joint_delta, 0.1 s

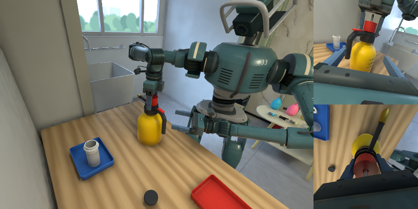R joints 71 90 -61 133 -84 98 133, 303 -350 204, 0 -1 -100, -100 -1 0, 59. L joints 70 7 -114 105 -67 -29 -47, 293 -231 150, 9 -100 1, -100 -9 0, 110. Torso joints 432. Base. Camera 851 -161 534, -83 -25 -50, -33 94 7

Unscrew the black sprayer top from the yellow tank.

R494502496500494492475490 L500499500499500501501500
